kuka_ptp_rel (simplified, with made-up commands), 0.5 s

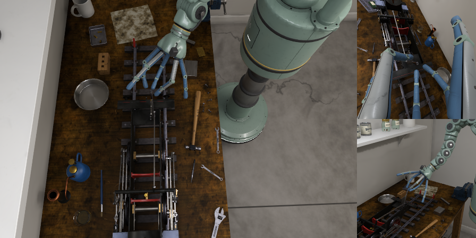R joints -12 16 16 33 132 11 -84, 517 262 1163, 46 61 -64, 51 -78 -37, 38, tips 0 -25 192, 122 -40 178, 15 20 192, -15 20 192, -122 -39 179. Torso joints 426. Camera 451 663 1986, -2 -33 -94, -100 4 1

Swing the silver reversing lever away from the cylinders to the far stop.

PTP_REL {A1 7.87, A2 -4.80, A3 0.91, A4 2.27, A5 -3.10, A6 -3.12, A7 0.83}
GRIP(101.9)
SET_thumb({thumb_x 0.0, thumb_y -28.0, thumb_z -0.2})
SET_index({index_x 10.4, index_y -3.8, index_z -8.4})
SET_middle({middle_x 16.2, middle_y 22.6, middle_z -0.2})
SET_ring({ring_x -16.3, ring_y 23.1, ring_z 0.1})
SET_little({little_x -10.7, little_y -3.9, little_z -8.5})
